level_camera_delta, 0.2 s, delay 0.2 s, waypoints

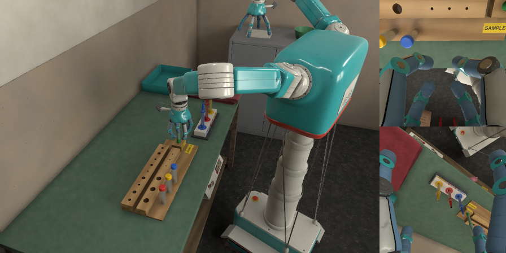R 302 426 1352, 0 100 0, -47 0 -88, 126, tips 0 -73 123, 72 0 123, 0 72 123, -72 0 123. L -42 695 902, 1 100 -1, -44 1 90, 34, tips 0 24 123, 24 0 123, 0 -23 123, -24 0 123. Base. Camera 903, 0 59 81, 100 1 0

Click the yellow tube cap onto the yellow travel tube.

R500500500 L467539410501500500501t500500500i500500500m500499500r499500500 B500500500
